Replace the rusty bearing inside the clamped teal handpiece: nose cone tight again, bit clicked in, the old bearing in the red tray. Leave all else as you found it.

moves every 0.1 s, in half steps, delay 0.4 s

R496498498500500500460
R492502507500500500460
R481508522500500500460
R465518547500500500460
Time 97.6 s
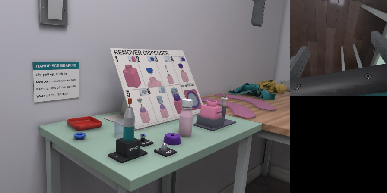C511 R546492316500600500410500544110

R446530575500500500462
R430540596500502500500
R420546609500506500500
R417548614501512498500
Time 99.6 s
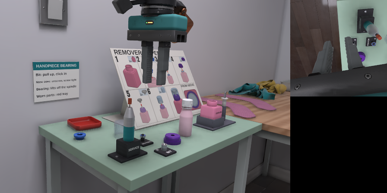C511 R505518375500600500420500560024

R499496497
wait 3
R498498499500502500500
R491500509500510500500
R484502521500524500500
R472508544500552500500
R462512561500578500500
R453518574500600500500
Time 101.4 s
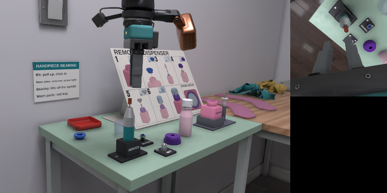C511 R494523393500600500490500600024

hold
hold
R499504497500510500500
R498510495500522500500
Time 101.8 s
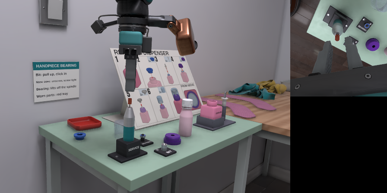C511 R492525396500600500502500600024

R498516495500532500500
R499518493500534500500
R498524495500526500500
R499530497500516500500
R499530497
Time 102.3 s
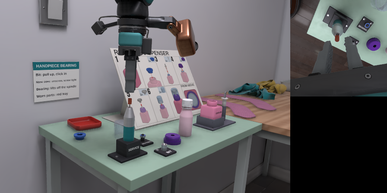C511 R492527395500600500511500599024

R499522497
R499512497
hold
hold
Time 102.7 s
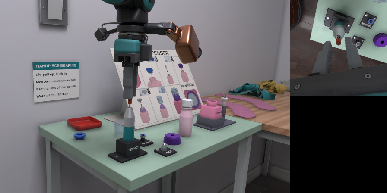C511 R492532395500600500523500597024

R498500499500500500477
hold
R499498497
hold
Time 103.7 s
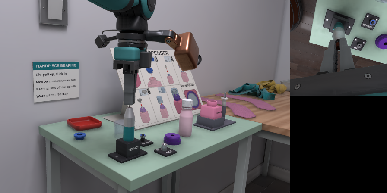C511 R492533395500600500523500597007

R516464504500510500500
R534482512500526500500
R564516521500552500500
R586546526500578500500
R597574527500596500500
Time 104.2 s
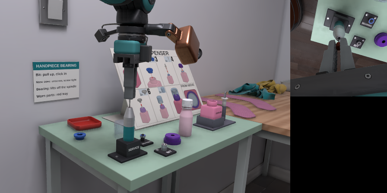C511 R493527395500600500524500597009

R592592527500604500500
R573594521500594500500
R551588514501578498500
R527570508501554498500
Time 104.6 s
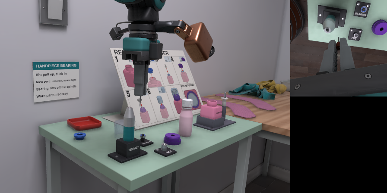C511 R502531398500600500551500586007

R514548503501534498500
R504526500
R501510498500508500500
hold
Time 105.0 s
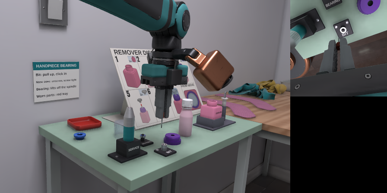C511 R515548402500600500588500547007

hold
R498498499
hold
hold
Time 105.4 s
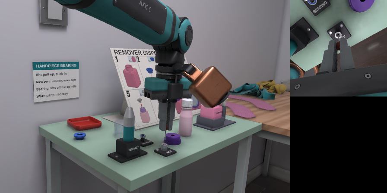C511 R515551402500600500592500540007

R498506499
R498516499
R498526499
R498530499
R498528499
R498522499
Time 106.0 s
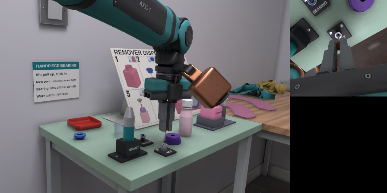C511 R515552402500600500592500540007

hold
hold
R499502497
hold
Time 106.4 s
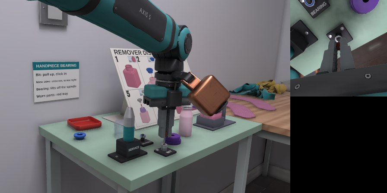C511 R515557402500600500592500540007

hold
R498502499500500500513
hold
hold
hold
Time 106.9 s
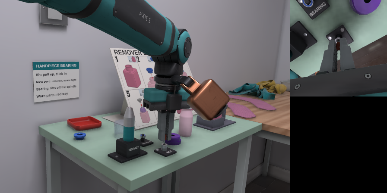C511 R515558402500600500592500540007

R499492497
R499476497
R499456497
R496428498500510500500
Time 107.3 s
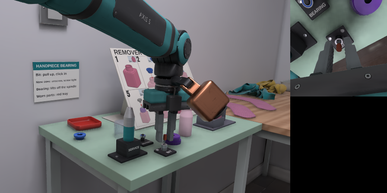C511 R515558403500600500592500540020

R495408497500522500520
R487394495500534500500
R480390491500540500500
R466394488500544500500
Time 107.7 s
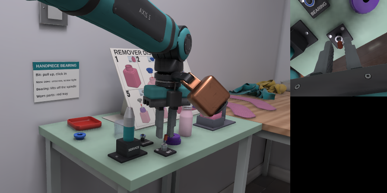C511 R515551402500600500593500538020

R454404484500546500500
R436424479500548500500
R423446474500548500500
R414482469500546500500
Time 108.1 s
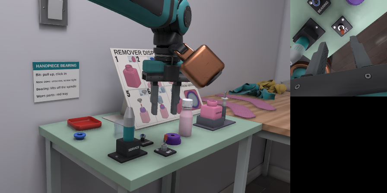C511 R511534401500600500599500516040

R414518469500544500500
R434548475499538502500
R456564485499530502500
R480572491
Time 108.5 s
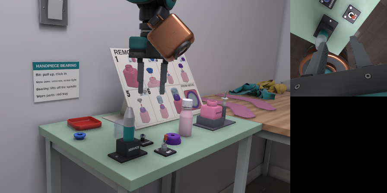C511 R499527397501600500599499489040

R491576495
R497568496502502501500
R499552497
R499530497
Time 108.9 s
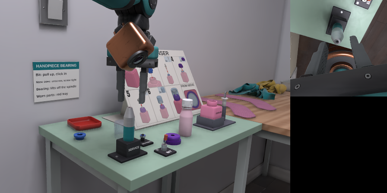C511 R493535395500600500597500474040

R498514499500500500500
R498504499
hold
hold
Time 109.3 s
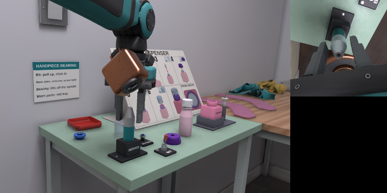C511 R492546395500600500596500473040

R499496497500500500460
hold
hold
R498498499
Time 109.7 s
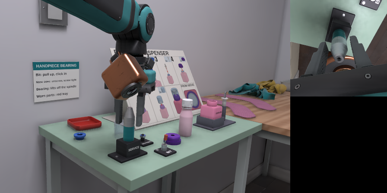C511 R492546395500600500596500473040

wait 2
R498498499500466500500
R498498499500430500500
R498498499500390500500
R498498499500368500500
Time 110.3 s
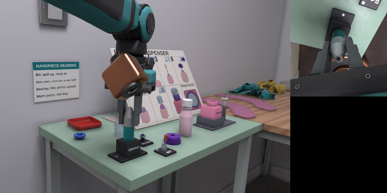C511 R492546395500600500596500473026

R498498499500356500500
R498498499500352500500
R498498499500350500500
R498498499500350500500
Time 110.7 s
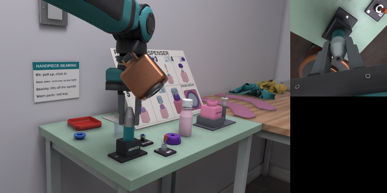C511 R492546395500600500598500520026

R498498499500350500500
R498498499500350500500
R498498499500350500500
R498498499500350500500
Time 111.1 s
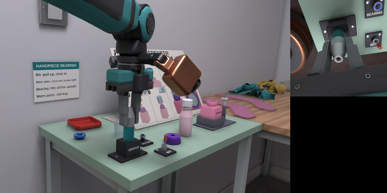C511 R492546395500600500551500586026

R498498499500350500500
R498498499500350500500
R498498499500352500500
R498498499500352500500
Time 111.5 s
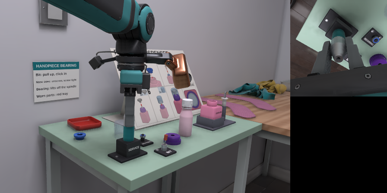C511 R492546395500600500461500592026

R498498499500352500500
R498498499500352500500
R498498499500352500500
R498498499500352500500
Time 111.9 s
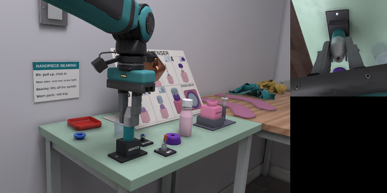C511 R492546395500600500410500543026

R498498499500352500500
R498498499500352500500
R498498499500352500500
R498498499500352500500
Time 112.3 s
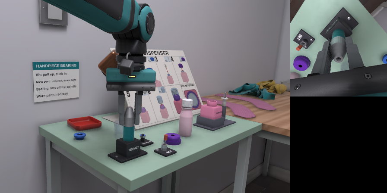C511 R492546395500600500408500462026

R498498499500352500500
R498498499500352500500
R498498499500352500500
R498498499500354500500
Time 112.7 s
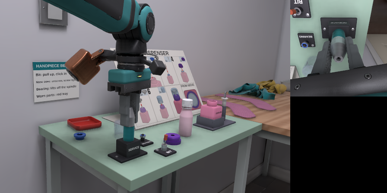C511 R492546395500600500476500403026

R498498499500364500500
R498498499500380500500
R498498499500418500500
hold
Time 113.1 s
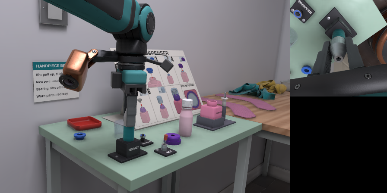C511 R492546395500600500555500416026

hold
hold
hold
R498498499500500500500
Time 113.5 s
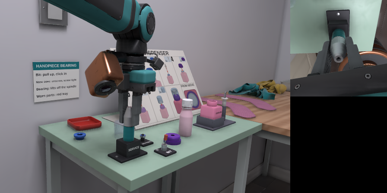C511 R492546395500600500586500448026

R498498499500502500510
R498498499500506500500
R498498499500532500500
R499498497500574500500
R499496497500614500500
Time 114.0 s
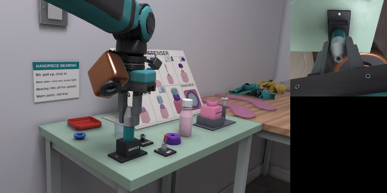C511 R492546395500600500586500449026

R499496497500638500500
R501496498500646500500
R501498498500648500500
R501498498500648500500
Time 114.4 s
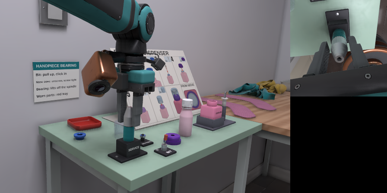C511 R492546395500600500566500425036

R499498497500648500500
R499498497503648499500
R499498497503648499500
R498498499503648499500
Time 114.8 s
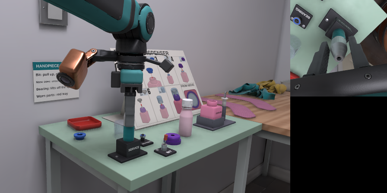C511 R492546395500600499480499402036

R498498499500648500500
R498498499500648500500
R499498497500648500500
R499496497501648498500
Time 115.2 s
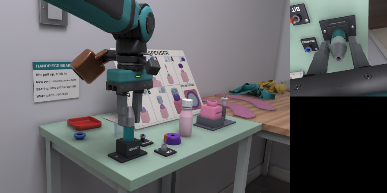C511 R492546395500600500414500449036

R499496497501648498500
R498498499501648498500
R498498499501648498500
R501498498500648500500
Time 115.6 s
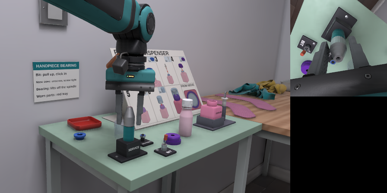C511 R492546395500600500402500519036

R501498498500648500500
R501498498500648500500
R498498499500648500500
R498498499498648499500
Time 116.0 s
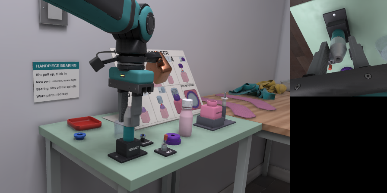C511 R492546395500600500457500590036

R498498499498648499500
R499498497498648499500
R499498497500648500500
R499496497500648500500
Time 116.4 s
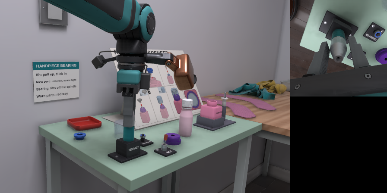C511 R492546395500600501528500596036

R499496497500648500500
R500498500500632500500
R500498500499604502500
R500498500499570502465
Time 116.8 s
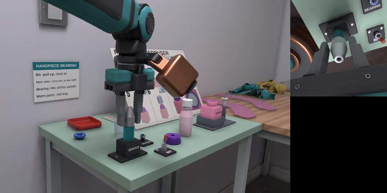C511 R492546395500600500590500544036

R499498497499540502500
R499498497500500500500
R499498497500456500500
R499498497500412500500
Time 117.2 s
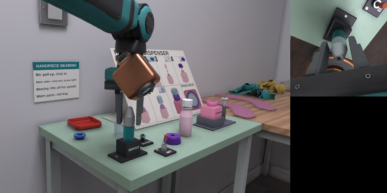C511 R492546395500600500598500481027

R499498497500380500500
R499498497500362500500
R499498497500354500500
R499498497500352500500
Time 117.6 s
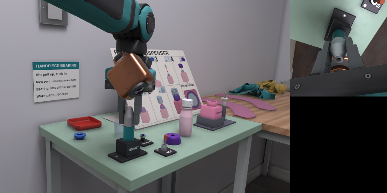C511 R492546395500600500600500502025

R499498497500352500500
R499498497500352500500
R499498497500352500500
R501498498500352500500
